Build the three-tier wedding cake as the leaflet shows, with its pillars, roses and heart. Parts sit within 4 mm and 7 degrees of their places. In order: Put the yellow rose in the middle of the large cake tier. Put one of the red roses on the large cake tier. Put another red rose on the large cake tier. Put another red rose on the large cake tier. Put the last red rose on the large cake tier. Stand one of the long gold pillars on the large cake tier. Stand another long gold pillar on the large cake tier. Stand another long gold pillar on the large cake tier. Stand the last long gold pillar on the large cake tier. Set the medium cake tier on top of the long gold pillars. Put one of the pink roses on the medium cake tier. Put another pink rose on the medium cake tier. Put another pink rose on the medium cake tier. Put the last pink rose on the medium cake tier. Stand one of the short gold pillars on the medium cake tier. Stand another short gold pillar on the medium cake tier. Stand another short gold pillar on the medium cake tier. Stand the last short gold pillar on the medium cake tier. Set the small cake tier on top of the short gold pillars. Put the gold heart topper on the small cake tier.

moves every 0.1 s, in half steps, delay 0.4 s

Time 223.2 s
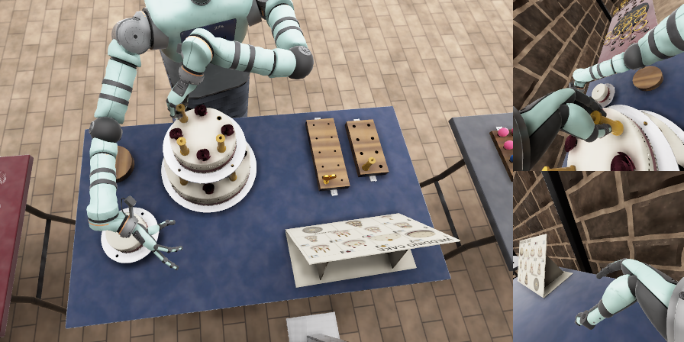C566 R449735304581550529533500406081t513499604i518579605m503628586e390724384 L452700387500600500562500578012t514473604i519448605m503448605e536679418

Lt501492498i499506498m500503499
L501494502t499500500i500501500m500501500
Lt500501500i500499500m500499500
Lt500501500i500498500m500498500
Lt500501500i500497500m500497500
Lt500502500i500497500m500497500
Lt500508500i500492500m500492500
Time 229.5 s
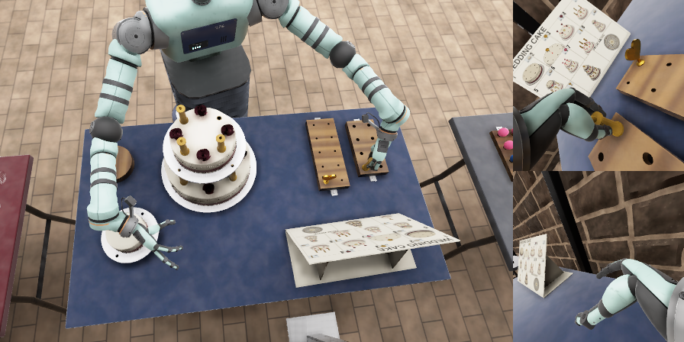C566 R449735304581551529533500406081t513499604i518579605m503628586e390724384 L612757375500600500515500599014t513474605i518448606m503448606e585717463

hold
hold
L499496503
hold
L499482503
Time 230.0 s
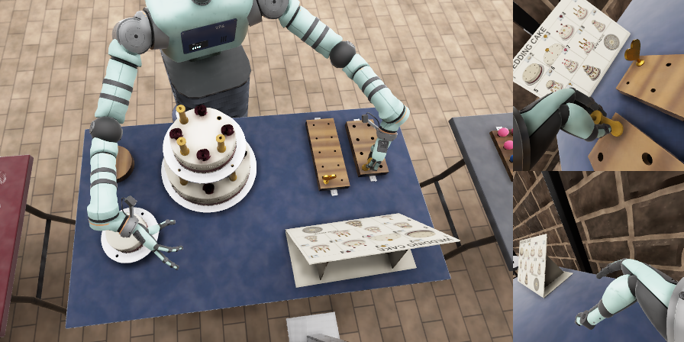C566 R450735304581551529533500406081t513499604i518579605m503628586e390724384 L612757375500600500515500599012t513473605i518448606m503448605e585717463

L497460503
L482440505500504500500
L456424508500512500500
L431424511500518500500
L413438512500524500500
L402450512501528502500
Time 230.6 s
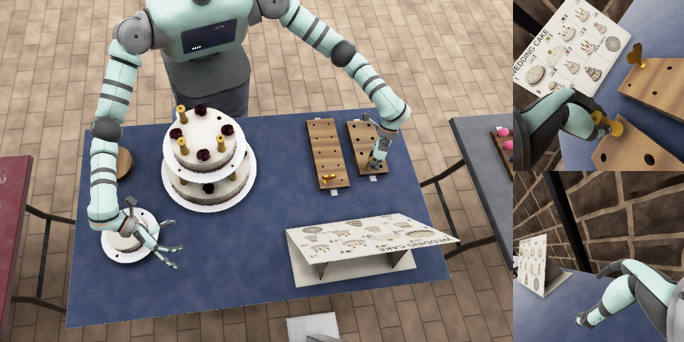C566 R450735304581551529533500406081t513499604i518579605m503628586e390724384 L611751375500600500515500599012t513473605i518448606m503448605e586714464

L398452513501530502500
L398452513501530502500
L399452515501528502500
L398450513501528502500
L398450513501530502500
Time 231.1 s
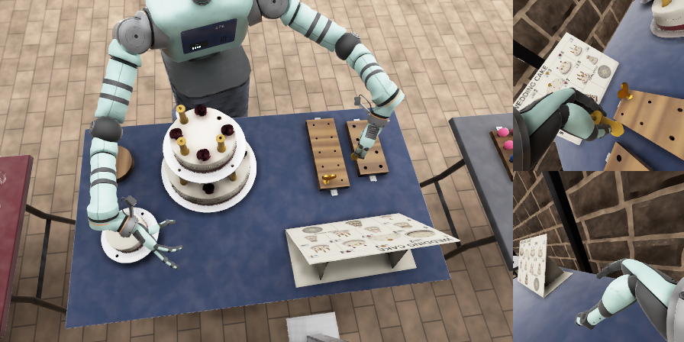C566 R449735304581551529533500406081t513499604i518579605m503628586e390724384 L590734378501600500535500594012t513473605i518448606m503448605e589711468

L398452513501530502500
L398452513501528502500
L400450512501528502500
L400450512501530502500
L398452513501530502500e473484446
